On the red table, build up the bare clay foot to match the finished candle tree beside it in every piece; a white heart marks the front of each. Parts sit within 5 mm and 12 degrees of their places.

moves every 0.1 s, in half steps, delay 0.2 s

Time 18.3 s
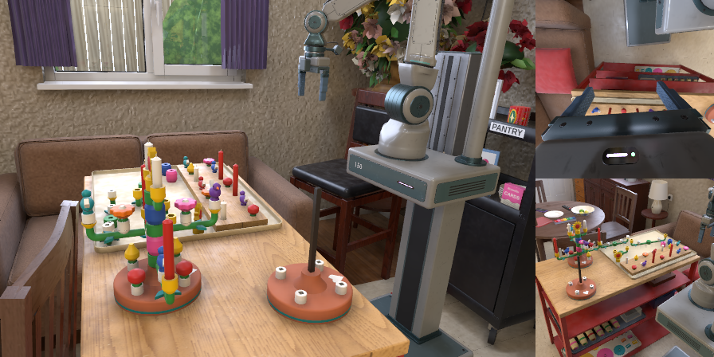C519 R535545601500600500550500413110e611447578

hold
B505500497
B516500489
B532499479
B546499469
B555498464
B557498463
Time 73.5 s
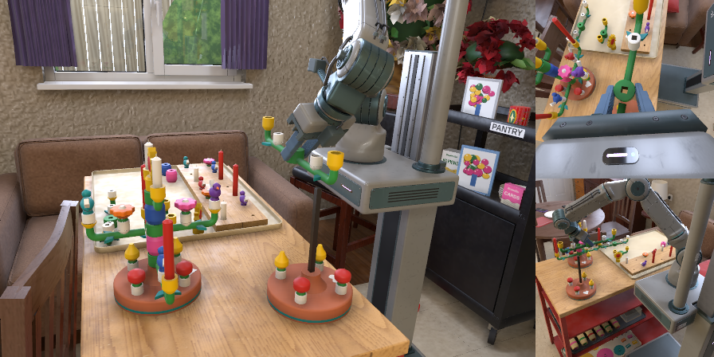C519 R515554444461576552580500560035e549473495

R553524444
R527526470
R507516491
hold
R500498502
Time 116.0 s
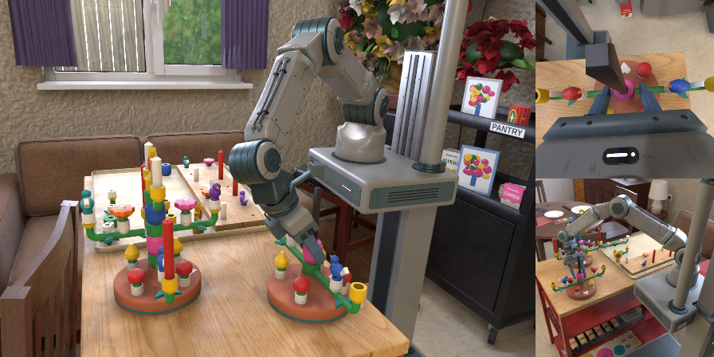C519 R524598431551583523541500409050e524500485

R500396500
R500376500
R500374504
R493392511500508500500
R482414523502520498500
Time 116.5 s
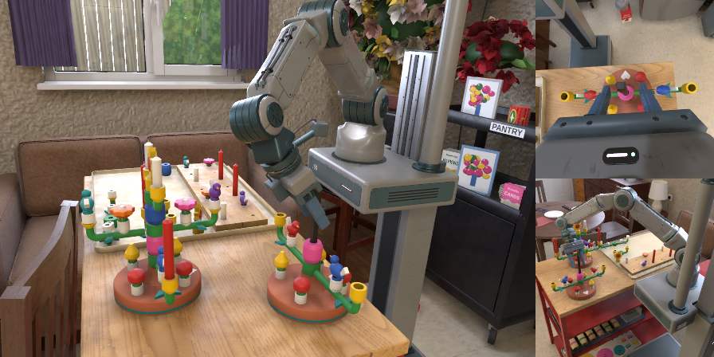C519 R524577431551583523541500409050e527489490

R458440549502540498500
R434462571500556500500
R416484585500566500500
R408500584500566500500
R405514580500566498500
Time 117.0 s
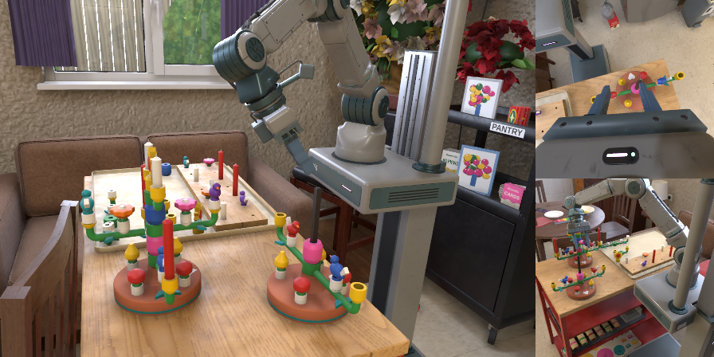C519 R515556440555583509515500401050e528474505

R401520578500566500500
R397526575500564500500
R394530569500562500509
R390534565500562500500
R388538563500562500500
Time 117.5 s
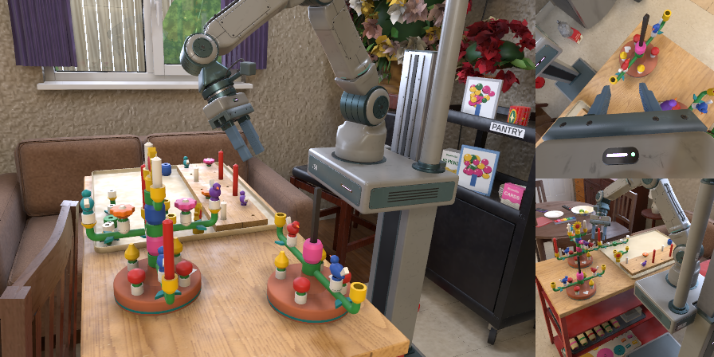C519 R490559462550583475456500410050e523467522

R388542561500562500500
R385544556500560502500
R383546552500560502500
R381548550500560500500
R382552546500558500500
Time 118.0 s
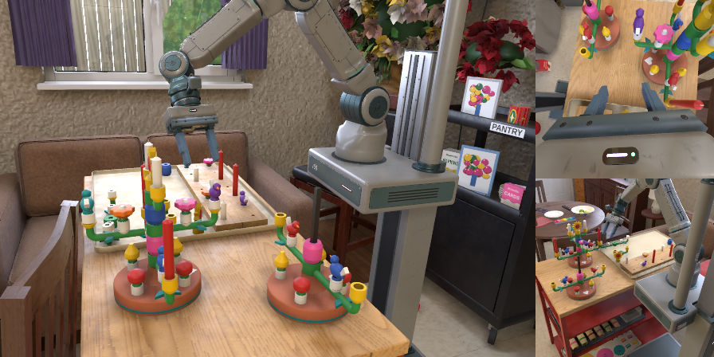C519 R460570478529583452414501448059e513471530

R380556544500558502500
R380560540500558502500
R380564536500556502500
R385570532500554502500
R389576527500552502500
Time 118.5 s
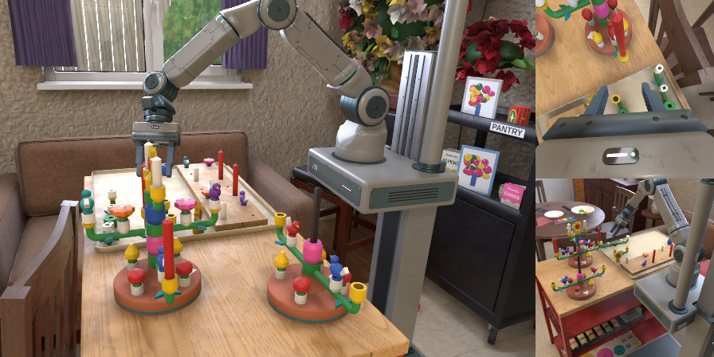C519 R429584491501583444400501500059e499483533

R402582524500548502500
R418586519500542500500
R449572510500524502500
R476550500500508502500
R494522496
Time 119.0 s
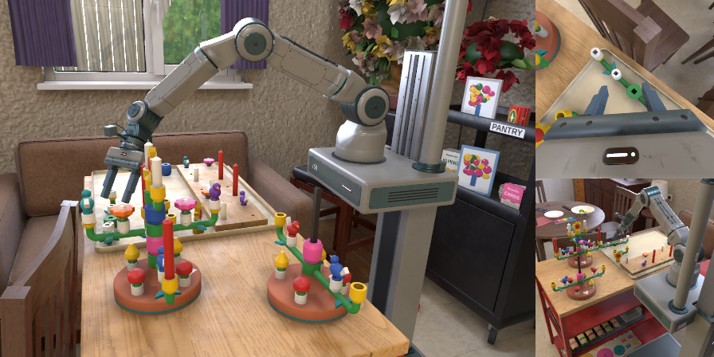C519 R402605499477583450410501544059e487503533

R498506496
R500500498
hold
hold
hold
hold
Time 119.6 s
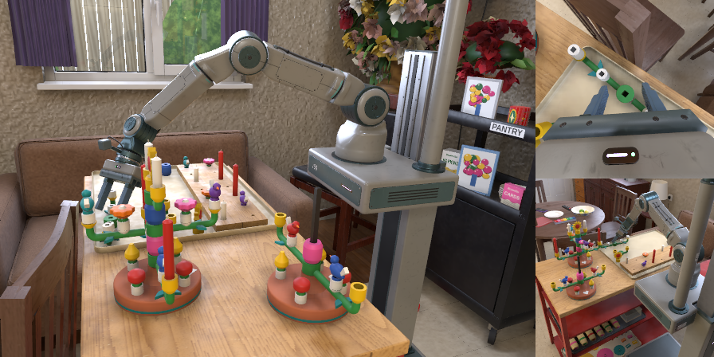C519 R399612499474583451412500547059e484509533

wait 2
R502508500
R504518502
R504526504500498500500
R502526504
R500522502
R500516500
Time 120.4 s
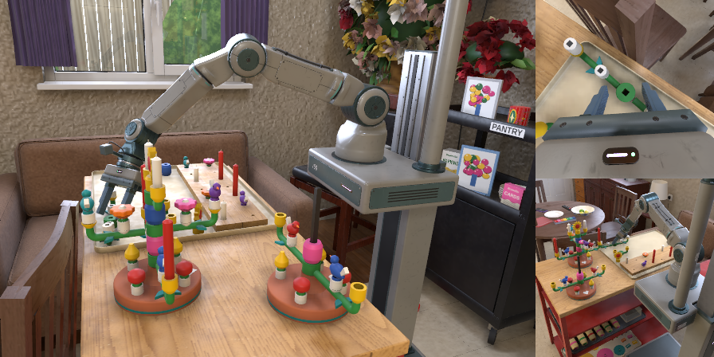C519 R399616500475583451411500546059e484510533

R500508500
hold
hold
R500498500500500500460
R500498500500500500460
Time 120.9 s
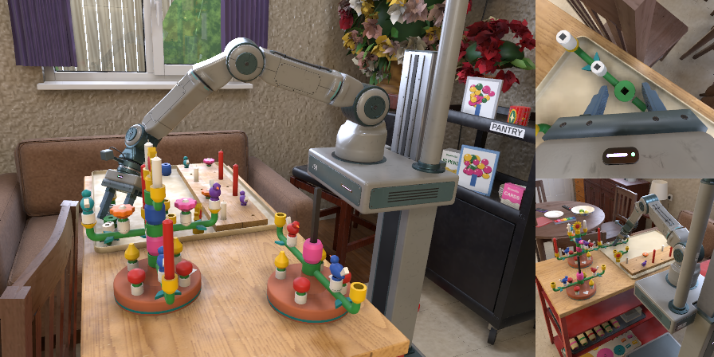C519 R399619500475583450411500546059e483513534

R500500500500500500460
R500500500500500500490
R500500500500500500490
R500500500500500500490
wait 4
R500484500
R500464500
R500428500
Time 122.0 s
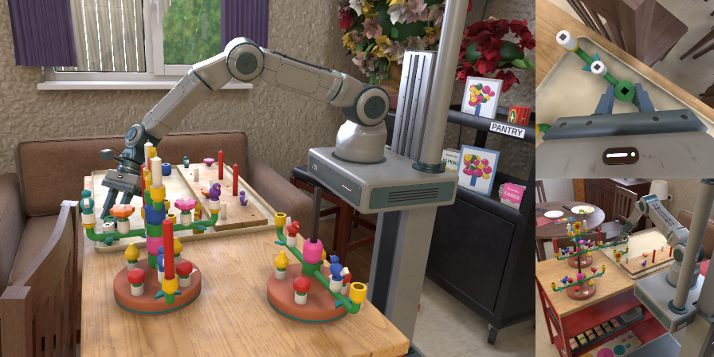C519 R399619500475583450411500546035e483513534

R502402500
R502384502
R504378500
R504376498
R508376497500496500500e539442491
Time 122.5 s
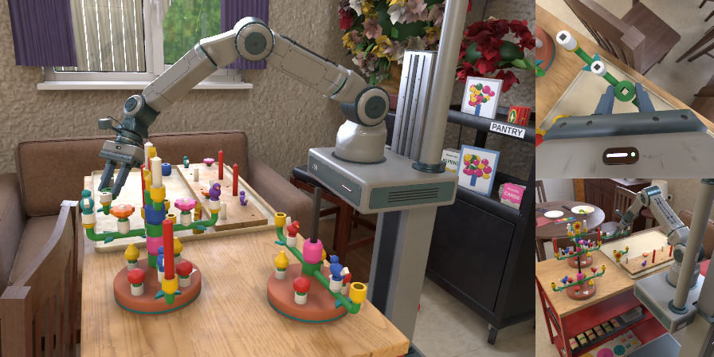C519 R399596500474583450411500546035e488500533

R525380488500488500500
R544386474500478500500
R564400461500470500500
R578414455500464500500
R591428448500460500500
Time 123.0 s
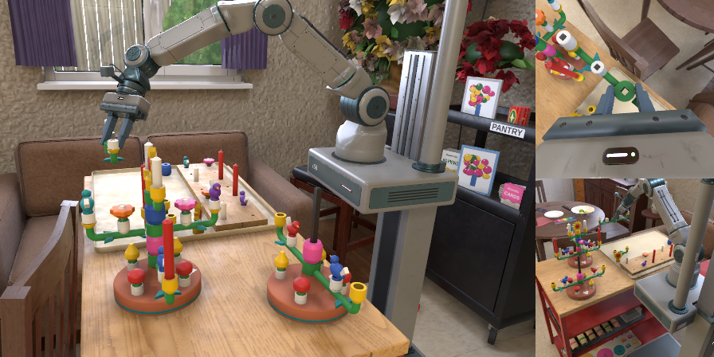C519 R406564496480583448407500536035e499484532

R601438440500458500500
R606452439500456498500
R610462437500454498500
R612470437500454498500
R612476435500454500500
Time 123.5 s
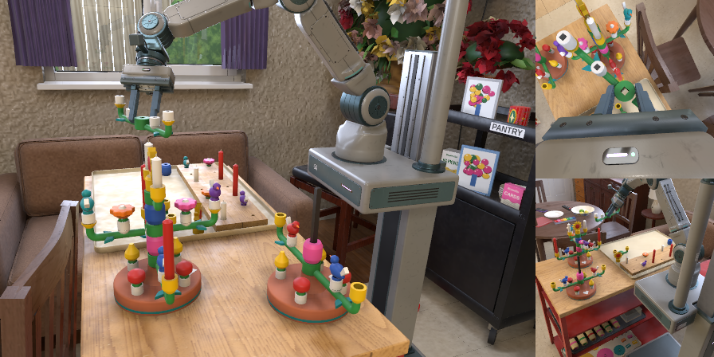C519 R431547481500583444400500500035e512471531

R614482436500454500500
R614488436500454500500
R614492438500454500500
R612496439500456500500
R612502439500456498500
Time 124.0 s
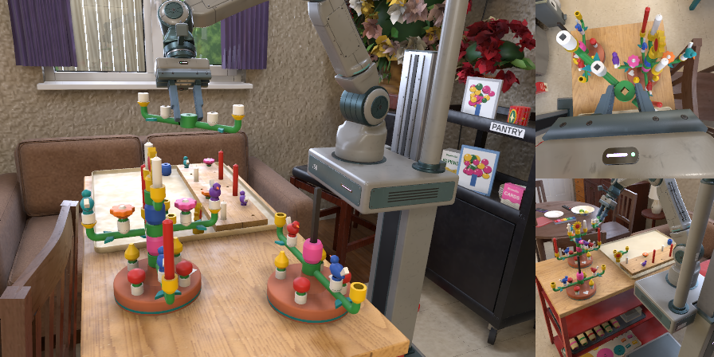C519 R461542464522583449409500459035e523464529

R612506439500456498500
R610512439500456500500
R609516441500456500500
R607524443500454500500
R603530445500456500500
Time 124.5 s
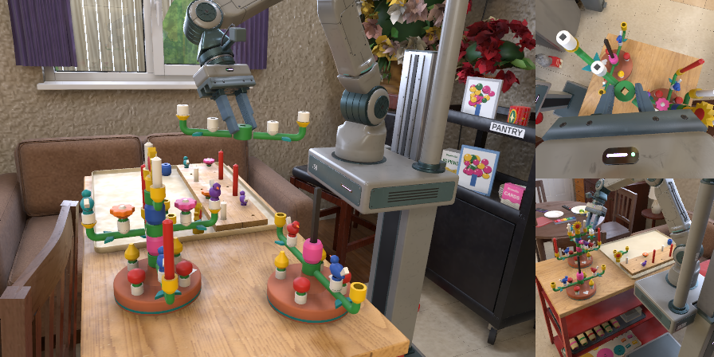C519 R490544448541583462433500426035e530462523

R593542448500460500500
R580550457500464500500
R551546472500478498500
R523534488
R506518499498498500500
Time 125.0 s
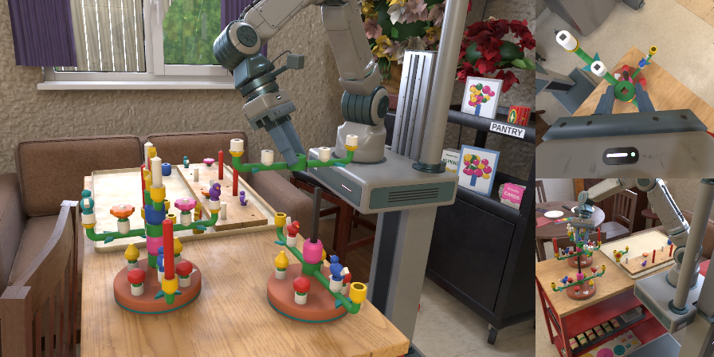C519 R515555434552583480464500407035e532467512

hold
R500500500
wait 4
R500498502
hold
hold
hold
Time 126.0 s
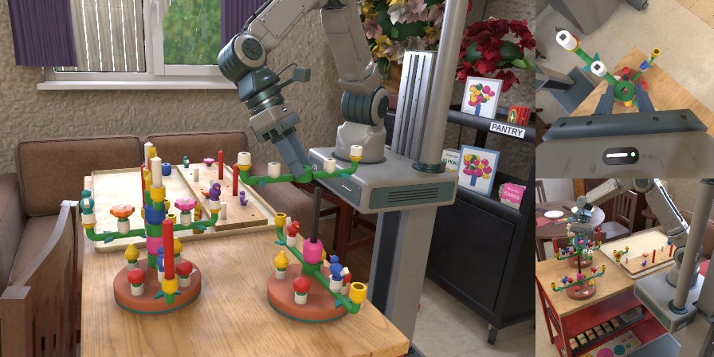C519 R516558433552583481465500406035e532469510

R512500495
R525500490502502500500
R533502487502502498500e519496490
R531504487500502498500e517498489
R523506490
R510506497
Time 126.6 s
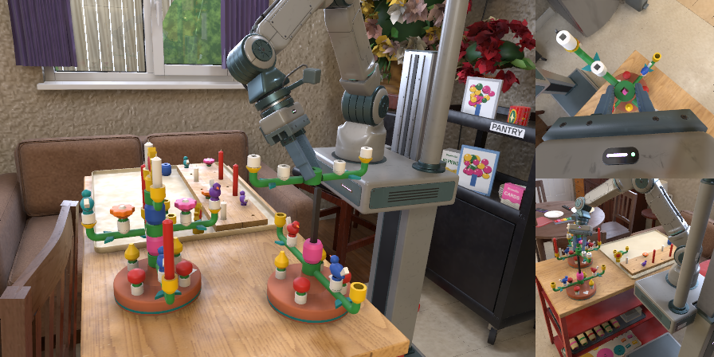C519 R522559431552583481464501407035e534468509

R504506500
R502508500
R500510500
R500508500
hold
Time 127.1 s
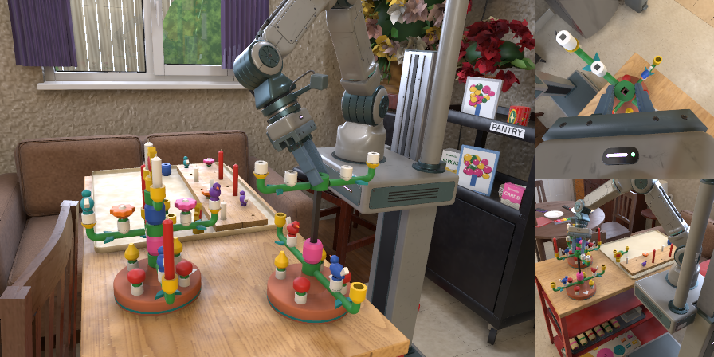C519 R524561430553583480464501407035e535468507

hold
hold
R500514502
R500532502
R498554500
R498568500
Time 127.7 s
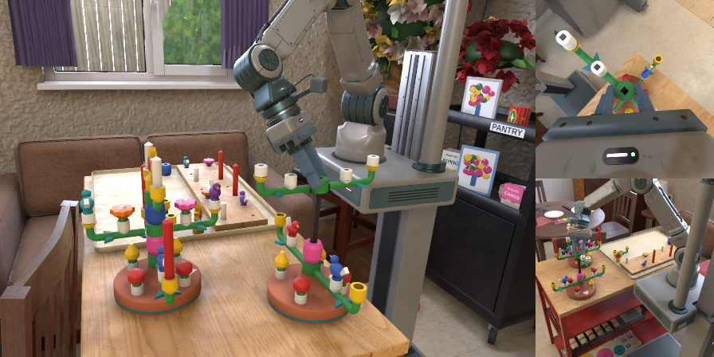C519 R524563430552583480464501407035e534469507

R500576500
R500574500
R500560500
R500542502
R500526502
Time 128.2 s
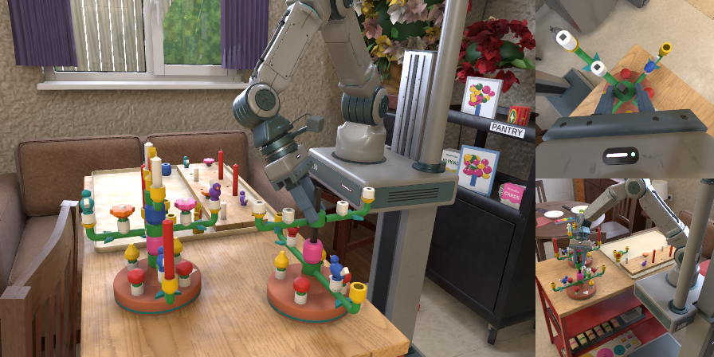C519 R524581430553583481464501407035e529476501

R500516500
R498508500
R500502500500500500514
hold
hold
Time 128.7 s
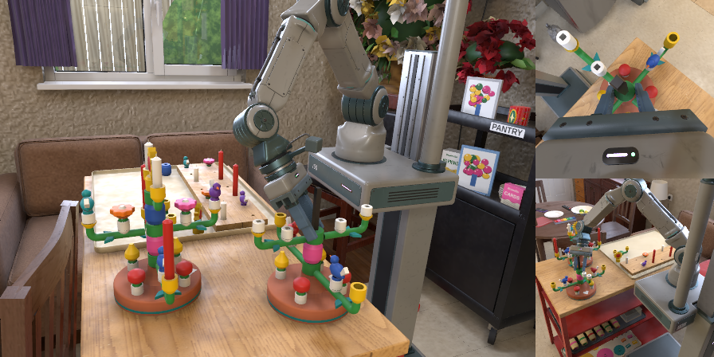C519 R524588430553583481464501407035e527480499

hold
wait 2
R498484502
R495466506
R478448522502498502500
R456442540503494506500
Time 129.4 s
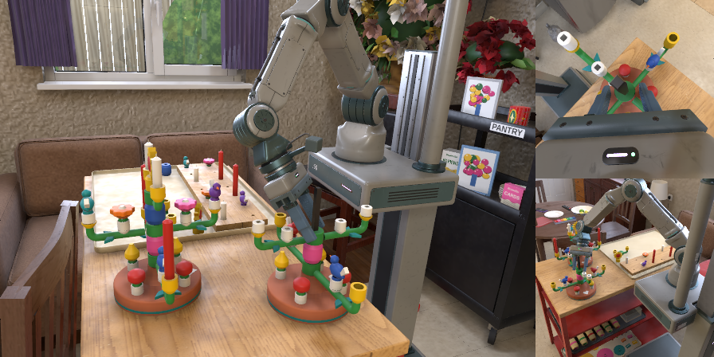C519 R524587430552583481464501407049e528479499

R432450562503492508500
R419466579503490510500
R412482589503490510500
R414492593503490510500
R415502597503490510500
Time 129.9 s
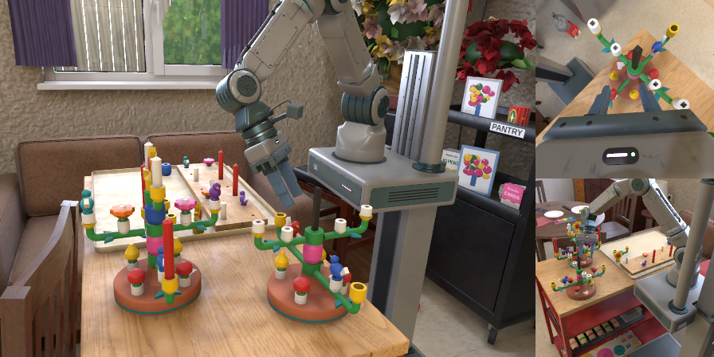C519 R511574443548586485469501405049e528472508

R419506599503488512514
R425512602503488512500
R429516602503490510500
R433520605503490510500
R437522607503490510500
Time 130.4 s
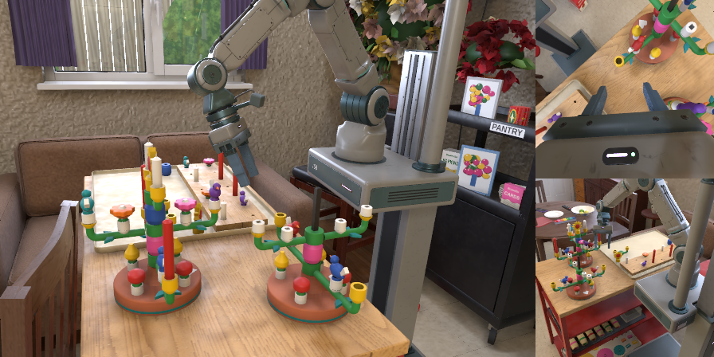C519 R489575469540591491478500402063e523469518

R440526609503490512500
R444528612503490512500
R450532612501490510500
R454534612501490510500
R458538613501492512500
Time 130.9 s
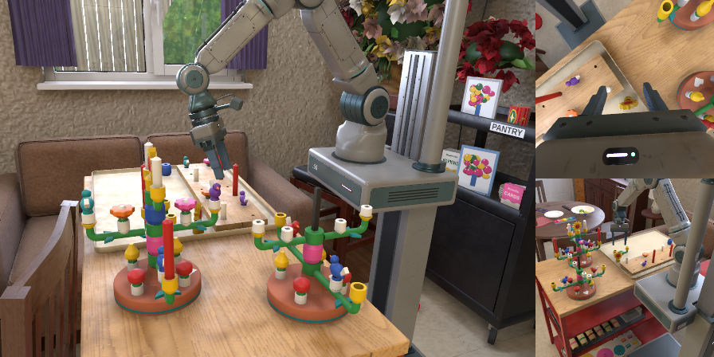C519 R472581498532595496488500401063e517469527

R462542611501492512500
R466548612501490510500
R470552610501490510500
R475558598501492510500
R481562585501494508500
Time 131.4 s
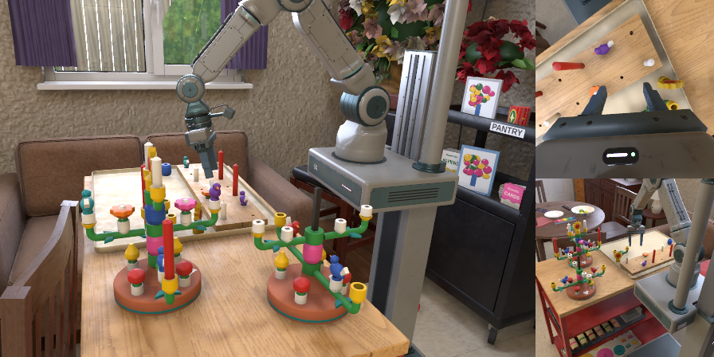C519 R462592528523597499496500400063e510471537

R487554553499496506500
R494538526
R499520508
hold
hold
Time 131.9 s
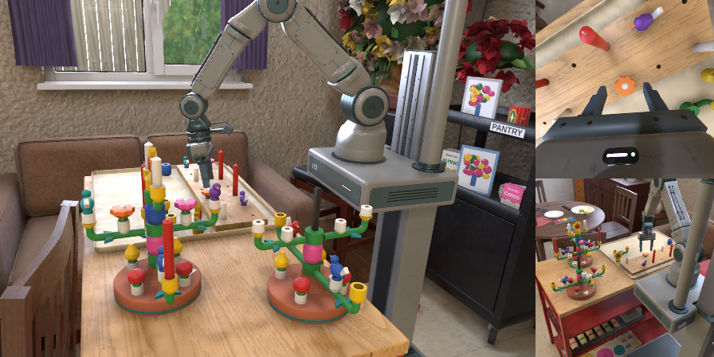C519 R458606546518598500501500400063e501477544

hold
R502510498
R502522496
R500530496
R498530496
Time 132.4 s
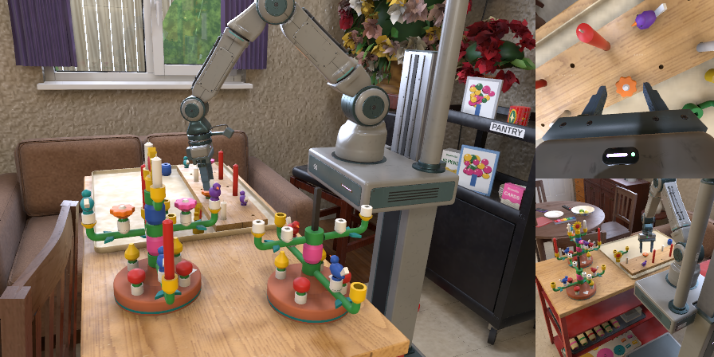C519 R458608546517598500501500400063e501478544

R500524498
R500518500
hold
hold
R500500500500498500460
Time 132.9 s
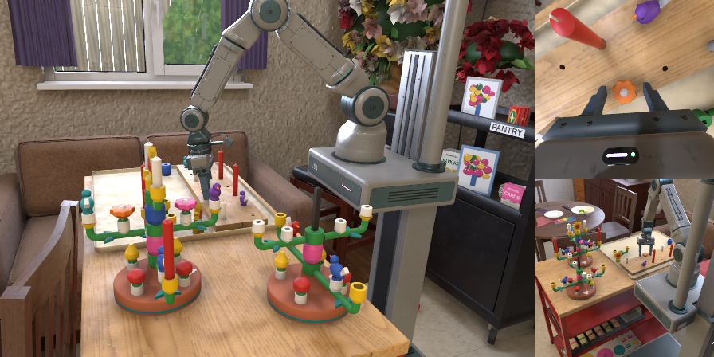C519 R458615546517598500501500400063e497482544

R500500500500498500460
R500500500500500500460
R500500500500500500490
R500500500500500500490
R500500500500500500490
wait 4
R500486500
R502470500
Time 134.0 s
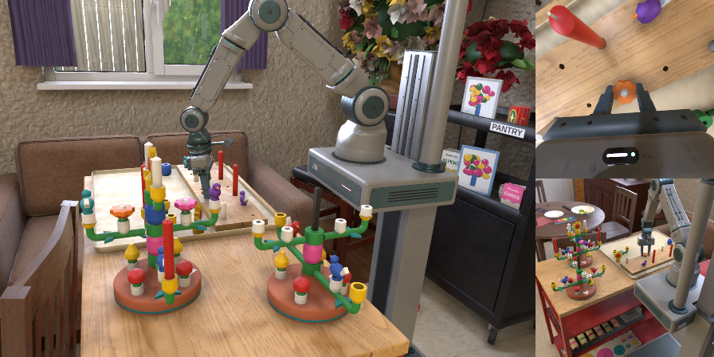C519 R458615546517598500502500400038e497482544

R502448500
R502432496
R512422473
R523420446
R533426417
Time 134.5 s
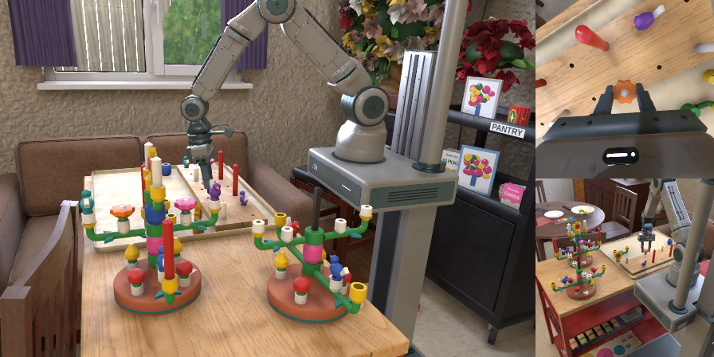C519 R458605545517599500502500400038e502476544

R541434401
R545444391
R546448388
R546454386
R546458386
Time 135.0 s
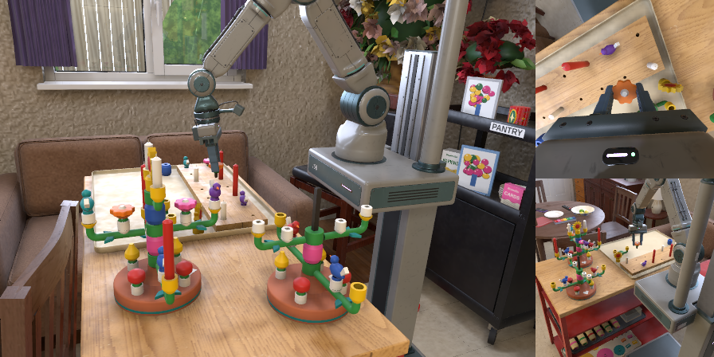C519 R467586523517599500502500400038e518465536

R548462384
R548464382500498500500e536496459
R548466382e532502457
R548470382
R548474382
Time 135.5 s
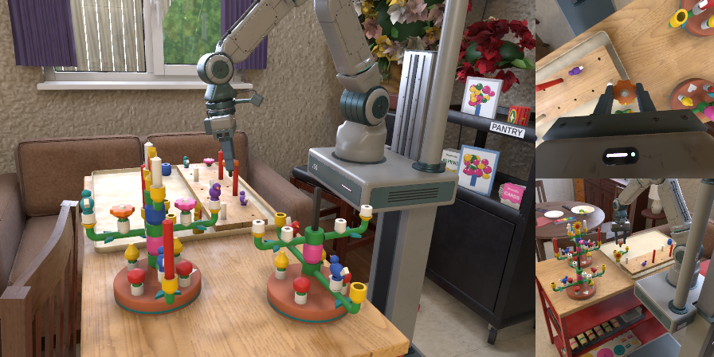C519 R479575492517599501502500400038e529461527

R546476382
R548480380
R548484380
R549490378
R549496378
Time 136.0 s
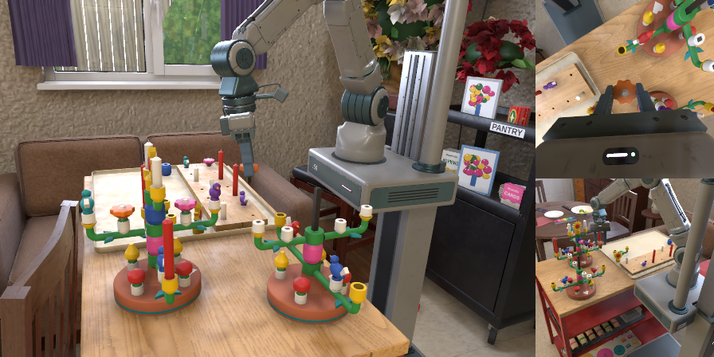C519 R492568460517599501502501400038e535464515

R546510386
R541522399
R526532432
R513532467
R503520490
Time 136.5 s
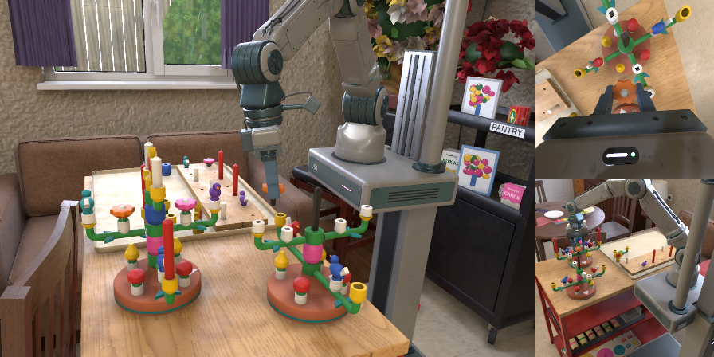C519 R504569430517599501503501400038e537475498

hold
hold
R500500502
hold
R504500500
R506500501
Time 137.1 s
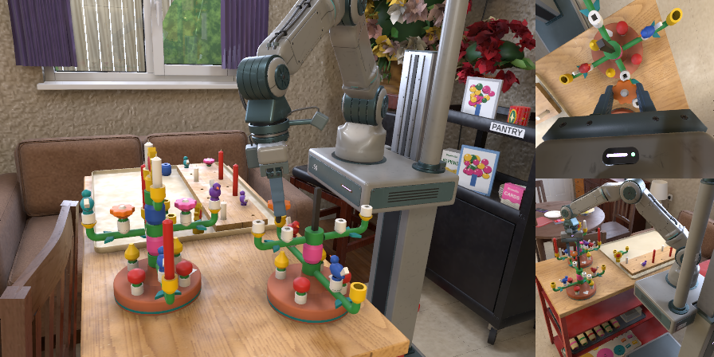C519 R506574425517599501503500400038e536478495

R510502501500498498500
R510502501
R510502501
R510502499
R510504499
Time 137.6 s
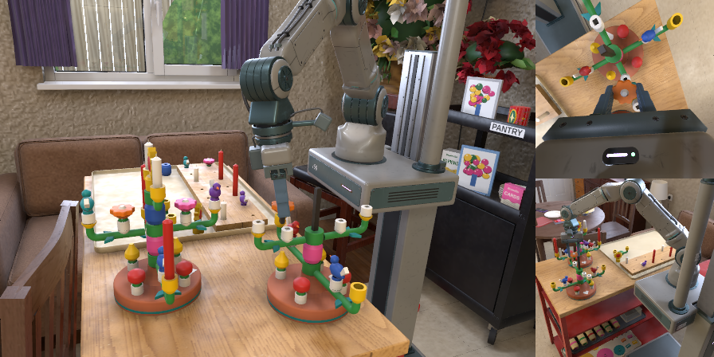C519 R508574425518598501503500400038e537478495

R508506501
R506508501
R504510500
R502510500
R502510500
